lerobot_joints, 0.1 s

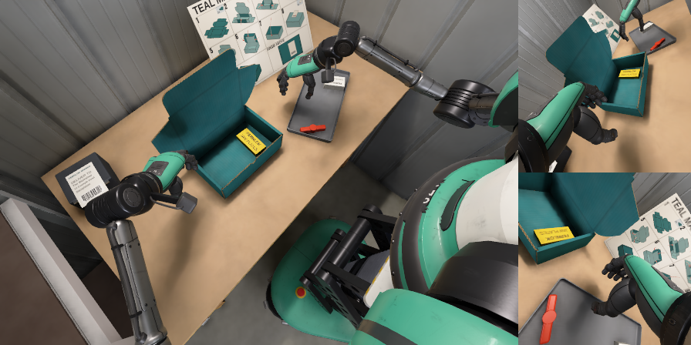R joints 17 37 -13 107 40 -75 -1, 498 -244 901, -3 -4 -100, 92 38 -4, 61, tips 15 9 124, 21 84 126, 4 84 125, -12 85 122, -28 87 109. L joints 36 49 -30 99 83 -68 -28, 496 184 962, -4 -14 -99, -57 82 -10, 60, tips 15 -10 124, 21 -84 125, 4 -84 125, -12 -85 122, -27 -87 109. Torso joints 316. Base. Camera 213 249 1504, 29 -32 -90, -75 -66 -1
{"right_j1.pos": 17.3, "right_j2.pos": 36.5, "right_j3.pos": -13.0, "right_j4.pos": 107.3, "right_j5.pos": 40.0, "right_j6.pos": -75.0, "right_j7.pos": -1.1, "right_grip.pos": 63, "right_thumb_x.pos": 15.1, "right_thumb_y.pos": 8.8, "right_thumb_z.pos": 124.3, "right_index_x.pos": 21.1, "right_index_y.pos": 84.5, "right_index_z.pos": 125.8, "right_middle_x.pos": 3.6, "right_middle_y.pos": 84.3, "right_middle_z.pos": 125.3, "right_ring_x.pos": -12.4, "right_ring_y.pos": 85.5, "right_ring_z.pos": 122.0, "right_little_x.pos": -27.6, "right_little_y.pos": 87.4, "right_little_z.pos": 109.2, "left_j1.pos": 36.1, "left_j2.pos": 49.2, "left_j3.pos": -30.4, "left_j4.pos": 99.3, "left_j5.pos": 82.9, "left_j6.pos": -68.1, "left_j7.pos": -28.0, "left_grip.pos": 62, "left_thumb_x.pos": 14.6, "left_thumb_y.pos": -9.6, "left_thumb_z.pos": 124.4, "left_index_x.pos": 21.0, "left_index_y.pos": -84.3, "left_index_z.pos": 125.3, "left_middle_x.pos": 3.8, "left_middle_y.pos": -84.2, "left_middle_z.pos": 125.3, "left_ring_x.pos": -12.4, "left_ring_y.pos": -84.5, "left_ring_z.pos": 121.5, "left_little_x.pos": -27.3, "left_little_y.pos": -86.8, "left_little_z.pos": 109.2, "t1.pos": 315.8, "forward.pos": 0.0, "left.pos": 0.0, "turn_left.pos": 0.0}

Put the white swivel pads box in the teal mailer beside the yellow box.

{"right_j1.pos": 14.2, "right_j2.pos": 36.6, "right_j3.pos": -10.4, "right_j4.pos": 109.0, "right_j5.pos": 34.4, "right_j6.pos": -75.5, "right_j7.pos": 7.5, "right_grip.pos": 63, "right_thumb_x.pos": 15.2, "right_thumb_y.pos": 8.5, "right_thumb_z.pos": 124.3, "right_index_x.pos": 21.1, "right_index_y.pos": 84.2, "right_index_z.pos": 125.8, "right_middle_x.pos": 3.6, "right_middle_y.pos": 84.0, "right_middle_z.pos": 125.3, "right_ring_x.pos": -12.4, "right_ring_y.pos": 85.7, "right_ring_z.pos": 122.0, "right_little_x.pos": -27.2, "right_little_y.pos": 86.7, "right_little_z.pos": 109.2, "left_j1.pos": 36.1, "left_j2.pos": 49.2, "left_j3.pos": -30.4, "left_j4.pos": 99.3, "left_j5.pos": 82.9, "left_j6.pos": -68.1, "left_j7.pos": -28.0, "left_grip.pos": 62, "left_thumb_x.pos": 14.7, "left_thumb_y.pos": -9.3, "left_thumb_z.pos": 124.4, "left_index_x.pos": 20.9, "left_index_y.pos": -84.5, "left_index_z.pos": 125.3, "left_middle_x.pos": 3.8, "left_middle_y.pos": -84.3, "left_middle_z.pos": 125.3, "left_ring_x.pos": -12.4, "left_ring_y.pos": -85.3, "left_ring_z.pos": 121.6, "left_little_x.pos": -27.3, "left_little_y.pos": -86.7, "left_little_z.pos": 109.2, "t1.pos": 315.8, "forward.pos": 0.2, "left.pos": -0.1, "turn_left.pos": 0.0}
